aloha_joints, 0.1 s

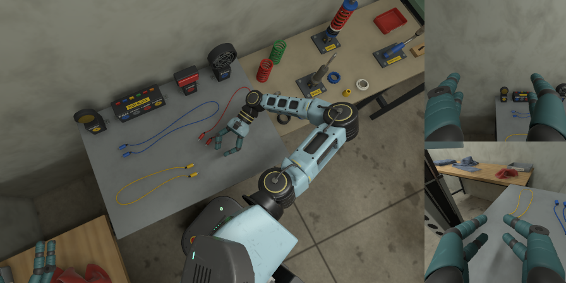R joints 65 100 -99 112 155 -69 -28, 288 -271 126, -7 92 -39, 100 8 0, 25, tips 19 -21 131, 19 21 131, -19 21 131, -19 -21 131. L joints 95 118 -56 141 -68 29 -81, 409 283 509, 90 -43 -7, -43 -90 3, 112, tips 19 66 131, 19 -66 131, -19 -66 131, -19 66 131. Torso joints 689. Base. Camera 161 -68 1127, 17 -19 -97, -74 -67 0
[1.661, 2.051, -0.981, 2.462, -1.190, 0.512, -1.412, 1.00, 0.019, 0.066, 0.131, 0.019, -0.066, 0.131, -0.019, -0.066, 0.131, -0.019, 0.066, 0.131, 1.137, 1.741, -1.730, 1.958, 2.710, -1.210, -0.486, 0.22, 0.019, -0.021, 0.131, 0.019, 0.021, 0.131, -0.019, 0.021, 0.131, -0.019, -0.021, 0.131, 0.689, 0.000, 0.000, 0.000]

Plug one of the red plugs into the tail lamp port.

[1.659, 2.049, -0.980, 2.461, -1.192, 0.511, -1.410, 1.00, 0.019, 0.066, 0.131, 0.019, -0.066, 0.131, -0.019, -0.066, 0.131, -0.019, 0.066, 0.131, 1.141, 1.613, -1.720, 1.772, 2.738, -1.266, -0.503, 0.23, 0.019, -0.020, 0.131, 0.019, 0.021, 0.131, -0.019, 0.021, 0.131, -0.019, -0.021, 0.131, 0.689, 0.000, 0.000, 0.000]
